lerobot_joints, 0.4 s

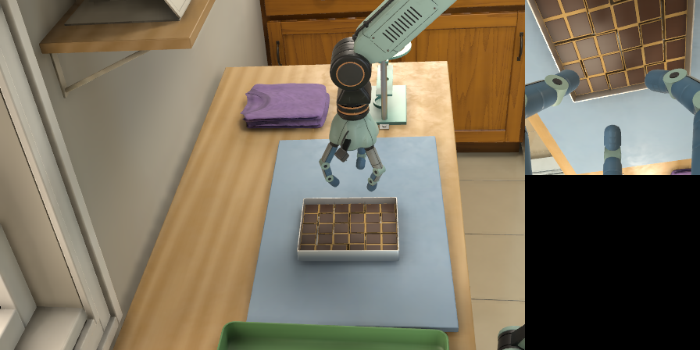R joints -6 14 113 -2 45 41, 424 40 1004, 1 -1 -100, 83 -56 2, 66, tips 0 -41 147, 35 20 147, -35 21 147. Torso joints 288. Base. Camera 201 1163 1868, 28 -76 -59, -96 -27 -12
{"j1.pos": -5.8, "j2.pos": 14.3, "j3.pos": 112.9, "j4.pos": -2.1, "j5.pos": 45.2, "j6.pos": 41.4, "grip.pos": 46, "thumb_x.pos": 0.0, "thumb_y.pos": -41.3, "thumb_z.pos": 146.7, "index_x.pos": 35.4, "index_y.pos": 20.4, "index_z.pos": 147.0, "middle_x.pos": -35.3, "middle_y.pos": 20.5, "middle_z.pos": 146.8, "t1.pos": 288.0, "forward.pos": 0.0, "left.pos": 0.0, "turn_left.pos": 0.0}

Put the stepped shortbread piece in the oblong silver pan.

{"j1.pos": -5.6, "j2.pos": 6.5, "j3.pos": 119.1, "j4.pos": -1.3, "j5.pos": 47.4, "j6.pos": 40.6, "grip.pos": 47, "thumb_x.pos": 0.0, "thumb_y.pos": -41.8, "thumb_z.pos": 146.7, "index_x.pos": 35.0, "index_y.pos": 20.0, "index_z.pos": 147.0, "middle_x.pos": -36.1, "middle_y.pos": 21.0, "middle_z.pos": 146.7, "t1.pos": 288.0, "forward.pos": 0.0, "left.pos": 0.0, "turn_left.pos": 0.0}
